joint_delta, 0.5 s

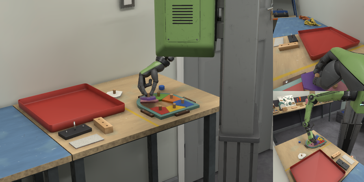R joints -58 80 82 34 94, 258 -452 64, -8 50 -86, 100 7 -4, 7, tips 15 34 124, 24 57 126, 7 57 126, -10 41 61. Torso joints 787. Base. Camera -103 1301 727, 21 -91 -34, -98 -21 -4

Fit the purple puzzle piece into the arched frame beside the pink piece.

R500483525438462493t500504499i499497499m500498499r500500500 B500500500
